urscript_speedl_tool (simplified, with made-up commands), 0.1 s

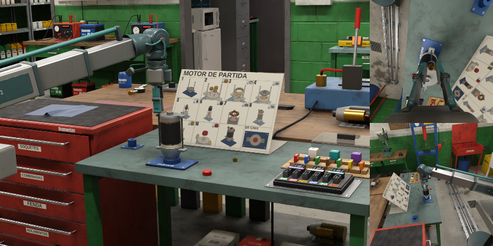R -102 408 2013, 0 100 0, 19 0 98, 21. Base. Camera 1480, -1 22 97, 100 3 0

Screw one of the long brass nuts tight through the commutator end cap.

speedl(in_tool([0.000, 0.000, 0.000, 0.00, 0.00, 0.00]), a=5)
rq_move(254)
set_base([0.000, 0.000, 0.00])
